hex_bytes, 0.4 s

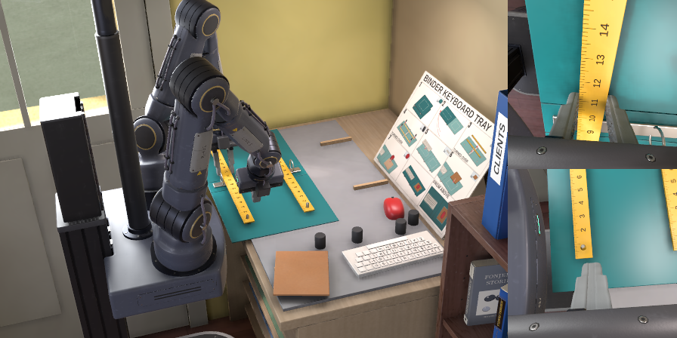R -51 991 1534, -13 88 46, 96 1 26, 0. L -148 1079 1825, 6 97 -23, 96 0 27, 29. Base. Camera 1111, -3 51 86, 100 6 0

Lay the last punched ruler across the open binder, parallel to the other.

800800800800800800FFF80A7FE81E800800800C98800800800
